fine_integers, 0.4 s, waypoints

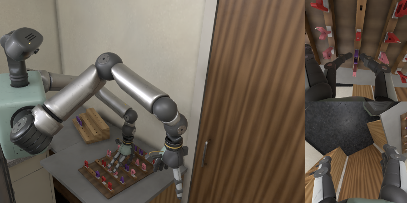R 501 -453 1297, 0 0 -100, 0 100 0, 126, tips 0 -75 145, 23 74 147, 0 74 147, -23 74 147. L 530 104 929, -6 -1 -100, 94 35 -6, 17, tips 0 18 144, 23 -103 129, 0 -17 146, -23 -102 129. Base. Camera 101 -1130 2006, 38 81 -45, 92 -40 5
50128,-45281,129666,2,-31396,-26,12610,0,-7530,14509,2303,7362,14674,0,7362,14674,-2303,7363,14674,52980,10364,92863,-17709,-25394,674,1748,0,1819,14433,2303,-10261,12908,0,-1699,14640,-2303,-10224,12910,0,0,0

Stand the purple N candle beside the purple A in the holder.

50140,-45293,129655,1,-31395,-22,12610,0,-7528,14510,2303,7360,14675,0,7360,14675,-2303,7360,14675,52987,10368,92808,-17708,-25407,670,859,0,1419,14433,2303,-10289,12954,0,-1199,14640,-2303,-10190,12948,16,16,-3
